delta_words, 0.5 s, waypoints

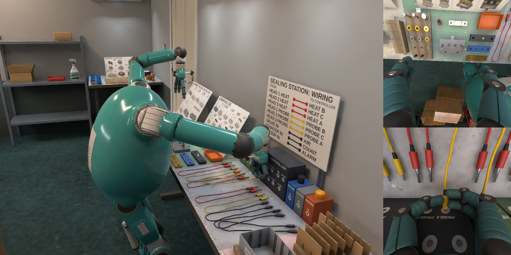R 332 695 1226, 5 100 1, -35 0 94, 3, tips 0 -14 130, 12 6 131, -12 7 131. L -61 396 1691, 0 100 0, 31 0 -95, 126, tips 0 75 145, 12 -74 147, -12 -74 147. Base. Camera 733, 0 34 94, 100 -1 0

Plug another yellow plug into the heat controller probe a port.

R right 3 away 1 tipaway 0 close 3t500518487i500486490m500485490 L right 2 down 1 away 1 tipaway 0 B501500501
